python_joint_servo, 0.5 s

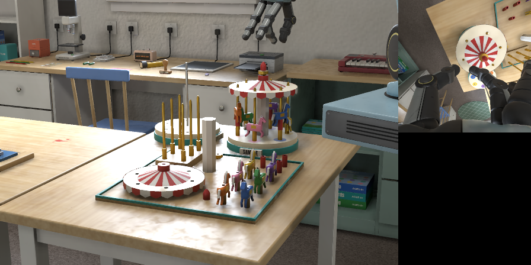R joints 39 17 28 108 -9 58 -98, 621 -158 347, 0 0 -100, 0 100 0, 20, tips 0 -23 176, 30 125 157, 0 20 178, -30 119 162. Torso joints 484. Base. Camera -646 1410 575, 70 -67 -26, -70 -72 -1
arm.servo_j([0.683, 0.290, 0.486, 1.877, -0.156, 1.012, -1.702])
arm.gripper.move(0.020)
arm.move_thumb(0.000, -0.023, 0.176)
arm.move_index(0.030, 0.125, 0.157)
arm.move_middle(0.000, 0.020, 0.178)
arm.move_ring(-0.030, 0.119, 0.162)
torso.move(0.484)
base.move(0.000, 0.000, 0.000)

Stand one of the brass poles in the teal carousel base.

arm.servo_j([0.532, 0.340, 0.509, 1.861, -0.139, 0.986, -1.465])
arm.gripper.move(0.021)
arm.move_index(0.030, 0.125, 0.156)
arm.move_middle(0.000, 0.021, 0.179)
arm.move_ring(-0.030, 0.124, 0.157)
